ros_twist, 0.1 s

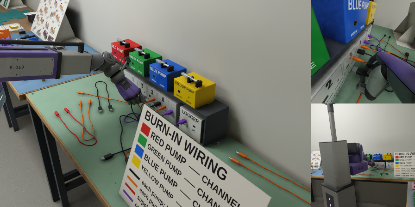R 639 299 846, 38 23 -90, 41 -91 -6, 0, tips 18 35 104, 19 60 105, 7 32 69, -8 29 64, -17 31 56. Base. Camera 483 -861 1530, 16 84 -51, 98 -20 -1

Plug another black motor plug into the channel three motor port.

twist: {linear: {x: 0.039, y: 0.018, z: -0.011}, angular: {x: 0.00, y: 0.00, z: 0.00}}
gripper: {position: 0.000}
thumb: {thumb_x: 0.000, thumb_y: 0.000, thumb_z: 0.000}
index: {index_x: 0.000, index_y: 0.000, index_z: 0.000}
middle: {middle_x: 0.000, middle_y: 0.000, middle_z: 0.000}
ring: {ring_x: 0.000, ring_y: 0.000, ring_z: 0.000}
little: {little_x: 0.000, little_y: 0.000, little_z: 0.000}
cmd_vel: {linear: {x: 0.000, y: 0.000}, angular: {z: 0.00}}
